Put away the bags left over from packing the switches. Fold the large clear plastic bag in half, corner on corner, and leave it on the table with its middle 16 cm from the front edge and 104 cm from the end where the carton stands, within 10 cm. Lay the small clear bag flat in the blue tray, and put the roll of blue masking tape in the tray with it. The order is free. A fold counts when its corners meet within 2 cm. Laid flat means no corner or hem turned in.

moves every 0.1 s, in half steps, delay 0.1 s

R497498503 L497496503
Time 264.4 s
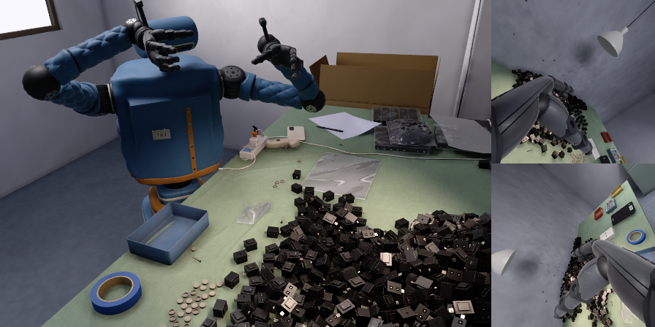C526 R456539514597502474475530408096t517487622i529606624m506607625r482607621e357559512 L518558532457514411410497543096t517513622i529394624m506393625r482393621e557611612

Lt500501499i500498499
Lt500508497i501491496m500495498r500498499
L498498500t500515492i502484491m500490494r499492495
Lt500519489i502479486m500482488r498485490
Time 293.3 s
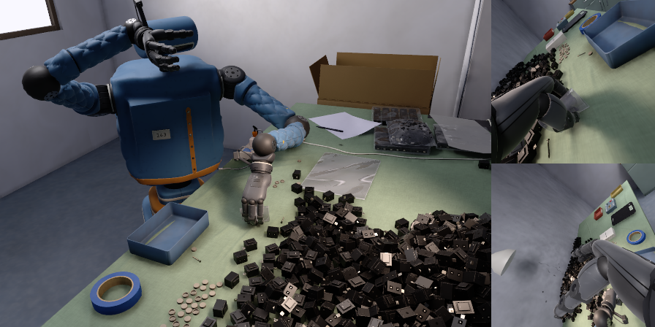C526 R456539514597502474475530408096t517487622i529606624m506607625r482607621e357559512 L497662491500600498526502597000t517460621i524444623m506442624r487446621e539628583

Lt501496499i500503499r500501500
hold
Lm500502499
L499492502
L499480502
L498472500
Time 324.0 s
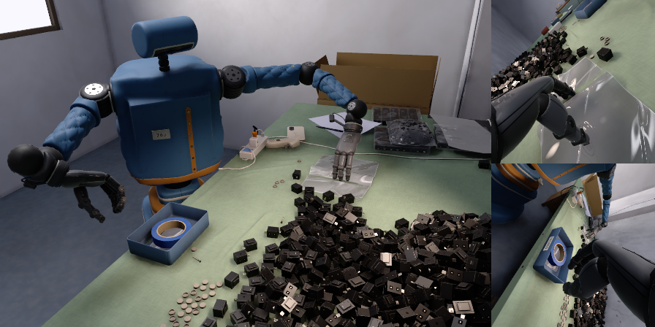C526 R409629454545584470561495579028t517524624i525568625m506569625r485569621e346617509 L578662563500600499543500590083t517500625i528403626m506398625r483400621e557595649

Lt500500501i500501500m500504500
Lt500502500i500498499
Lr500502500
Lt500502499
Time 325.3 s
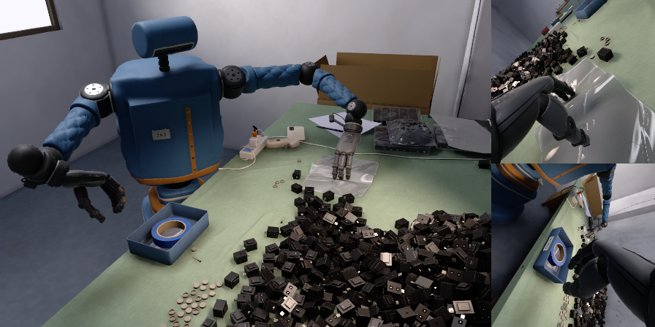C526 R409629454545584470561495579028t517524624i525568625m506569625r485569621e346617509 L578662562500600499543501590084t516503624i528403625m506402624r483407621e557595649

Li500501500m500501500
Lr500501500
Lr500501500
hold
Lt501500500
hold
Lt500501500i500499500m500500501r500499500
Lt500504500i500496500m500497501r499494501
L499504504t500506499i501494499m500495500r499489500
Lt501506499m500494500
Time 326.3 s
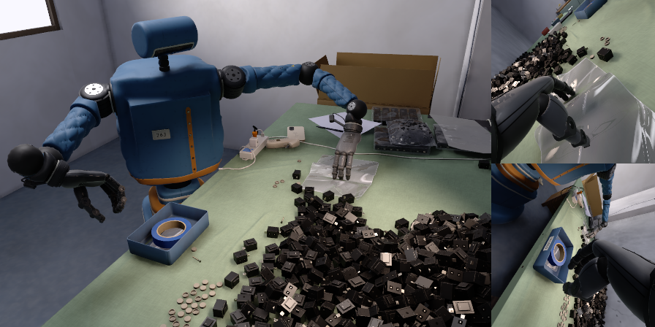C526 R409629454545584470561495579028t517524624i525568625m506569625r485569621e346617509 L578662563500600499543501590090t516506624i529399625m506400624r483402622e557595649

Lt501505499m500494500r499494499
Lt501504499i500499500
Lm500496500r500499500
hold
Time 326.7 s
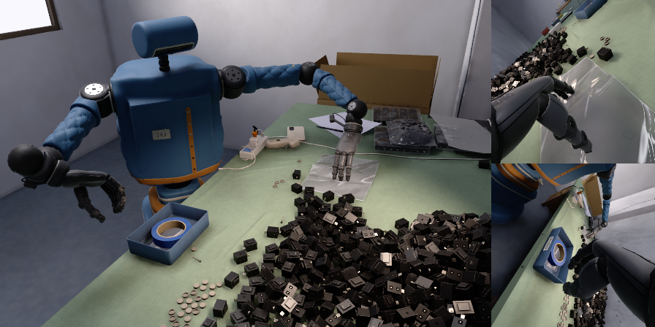C526 R409629454545584470561495579028t517524624i525568625m506569625r485569621e346617509 L578662563500600498543501590096t517511622i529396624m506396624r482396621e557595649

hold
hold
Lt500499500m500499501
Lm500500501
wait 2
Lm500501500
hold
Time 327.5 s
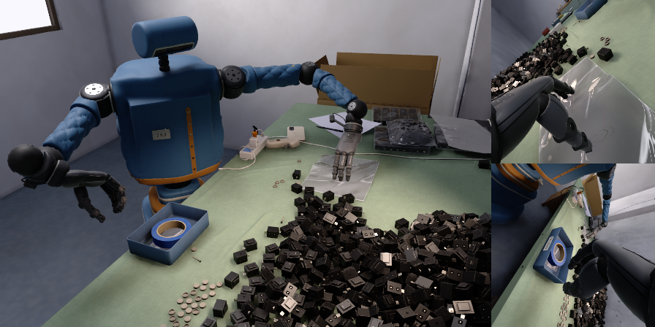C526 R409629454545584470561495579028t517524624i525568625m506569625r485569621e346617509 L578662563500600498543502590096t517511622i529397624m506395624r482396621e557595649

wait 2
Lt499499501m500501501
Lm500502501
hold
Lt500497501i500502500r500502500
Li500501500m500503500
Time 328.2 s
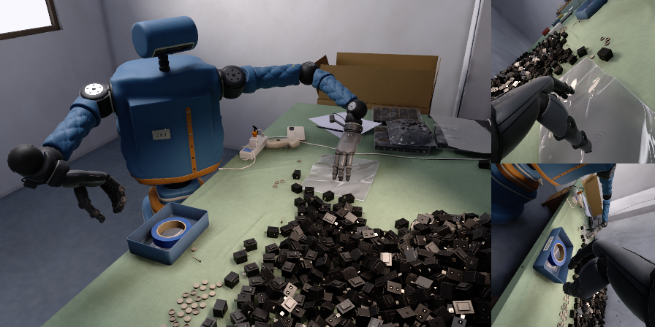C526 R409629454545584470561495579028t517524624i525568625m506569625r485569621e346617509 L578662563500600498543502590096t517510623i529397624m506395625r482396621e557595649

Lt500495501i500501500m500502500
Li500503500m500505500r500504500
Lm500506500
Lt500493502i500502501m500502501r500505500
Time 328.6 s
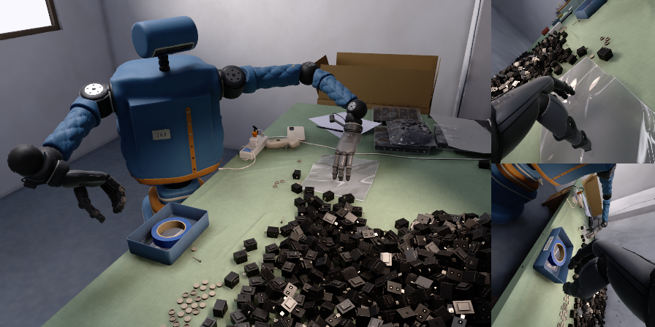C526 R409629454545584470561495579028t517524624i525568625m506569625r485569621e346617509 L578662563500600499543501590093t517508623i528401625m506397624r483401621e557595649

Lt500485502i500506501m500504501r500504500
Lt500478502i499510501m500506501
L496504501t501479502i499510501
Lt501484501m500505501r500502500
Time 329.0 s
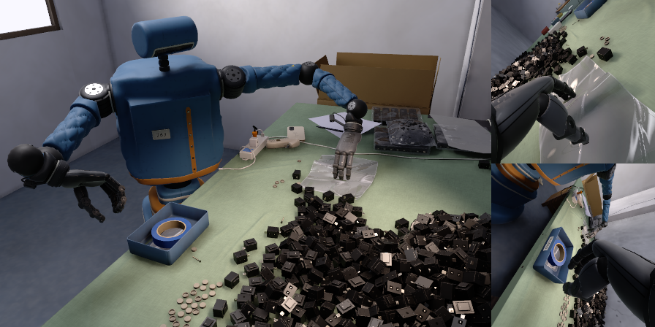C526 R409628454545584470561495579028t517524624i525568625m506569625r485569621e346617509 L578662563500600499543500590076t516497625i528408626m506401625r483404621e557595649

Lt501487500i500505500m500505500r500503500
hold
Lt501490499i500504500r500502500
Lt501489499i500504500m500503500r500503500
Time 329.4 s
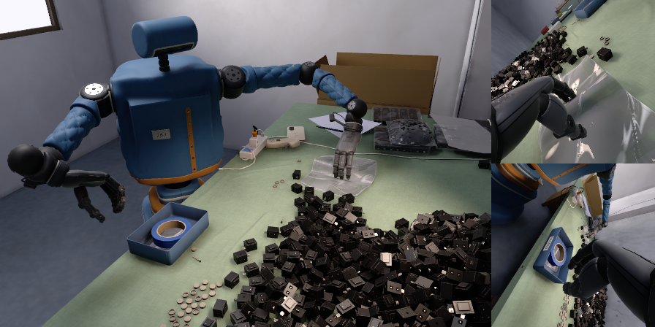C526 R409629454545584470561495579028t517524624i525568625m506569625r485569621e346617509 L578662563501600500543500590064t516490625i527413626m506406625r483407621e557595649

Lt501491499m500503500r500503500
Lt501495499i500503499m500503500r500505500
Lt501498499r500505500
Lt501499499i500503499m500503500r501506500
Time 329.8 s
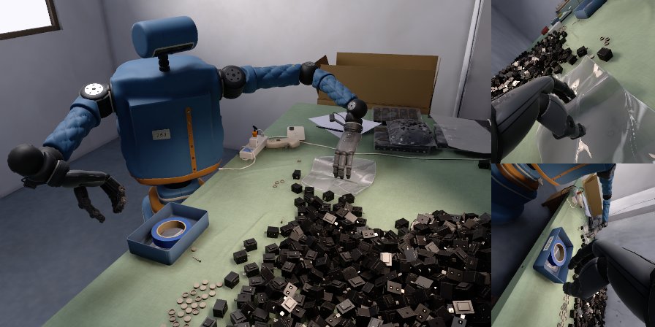C526 R409629454545584470561495579028t517524624i525568625m506569625r485569621e346617509 L578662563500600500543500590059t516487624i527415625m506409625r484412621e557595649

Lm500504500r501506500
Lt501499500r500505500
Lm500504500
Lr500502500
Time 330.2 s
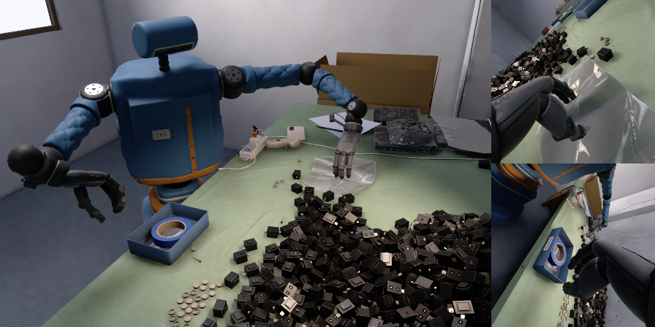C526 R409629454545584470561495579028t517524624i525568625m506569625r485569621e346617509 L578662562500600499543501590058t516488624i527417625m506411625r484419621e557595649

Lt501499500
hold
Lr500501500
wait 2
L496500501504500499500
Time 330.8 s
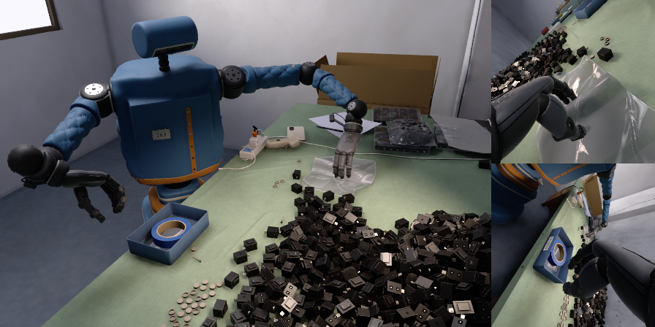C526 R409629454545584470561495579028t517524624i525568625m506569625r485569621e346617509 L578662562500600499543501590057t516488624i527417625m506413624r484420621e557595649

L496496499506500499500t501500500r500499500
L495494497505500497500t500505500i500496500m500499500r499494500
L495494497505500497500i500497500m500501500
L495494495t500505500i500497500m500499500r499494500
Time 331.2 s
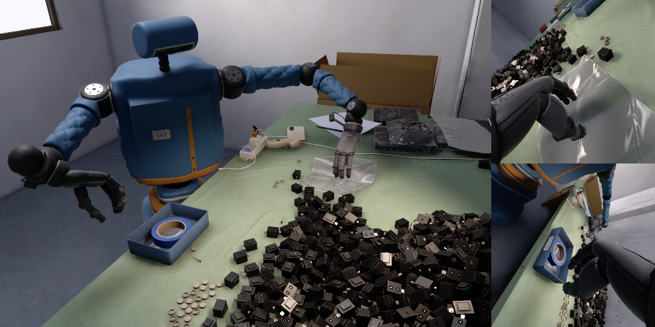C526 R409629454545584470561495579028t517524624i525568625m506569625r485569621e346618509 L578662562502600502543497590058t517489624i527416625m506413624r484419621e558595648

L495496495502500500500t500499500i500502500m500503500r500500501
L495496495t500495500m500501500r500505500
L495496495t500490500i500505500m500502500
L495498495t500488499i500506500m500502500r500504500
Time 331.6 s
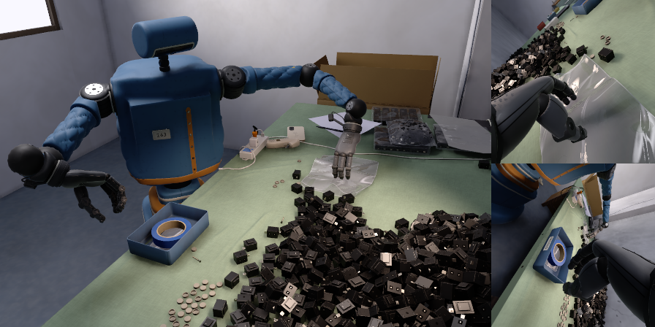C526 R409628454545584470561495579028t517524624i525568625m506569625r485569621e346617509 L577661561502600504543495590059t517491624i527416625m506415624r484416621e558596647

L495498495t500490499i500506500m500504500r500503500
L495496495t500492499i500506500m500505500r500505500
L495496495t500493499i500506499m500506499r501506500
L495498497t501494499i500505499m500505499r500505500
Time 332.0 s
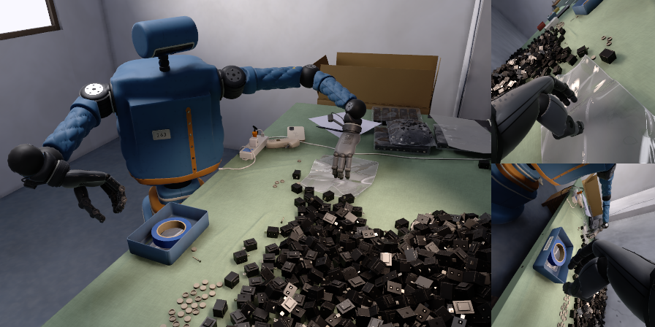C526 R409628454545584470561495579028t517524624i525568625m506569625r485569621e346617509 L576661559502600504543495590039t517477623i526424625m506419624r485423621e558597646

L495498497t501495500i500505500m500505500r500505500
L495496495t500496500i500504500m500504500r500504500
L497496495t500500501i500502500r500504500
L497498495t499504502i500500501m500501501r500502500
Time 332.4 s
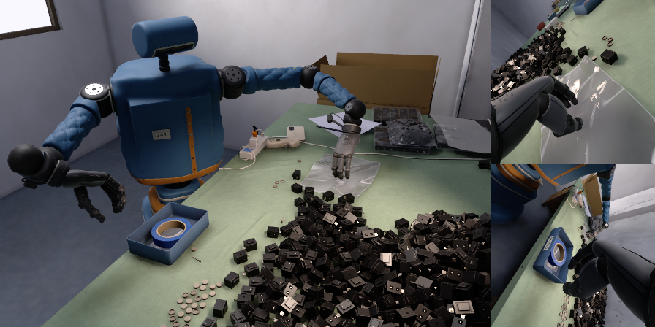C526 R409629454545584470561495579028t517524624i525568625m506569625r485569621e346617509 L575661558502600504543495590028t518472622i526429624m506425624r485428621e558598646

Lt499504501i500501501m500504501
L496496499r500501500
Lt500498500i500504500m500505500r500503500
Lt500495500i499506500m500506500r500505500
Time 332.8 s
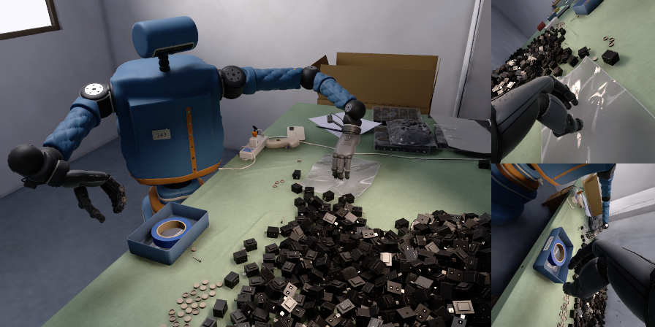C526 R409629454545584470561495579028t517524624i525568625m506569625r485569621e346617509 L575661557502600504543495590029t517475624i526430625m506429625r485430621e558598645

Li499506500m500505500r500505500
Lt500496500i499506500m500505500r500505500
Lt500496500i499507500m500506500r500505500
Lt500496500i499507500m500506500r500505500
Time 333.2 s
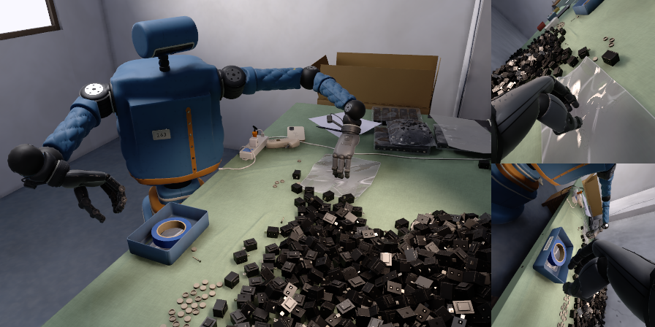C526 R409629454545584470561495579028t517524624i525568625m506569625r485569621e346617509 L575661557502600504543495590018t517470624i525437625m506435625r486436621e558598645

Lt500496500i499507500m500506500r500505500
Lt500496500i499507499m500506500r500505500
Lt500496500m500506500r500505500
Lt500495500m500506500r500505500
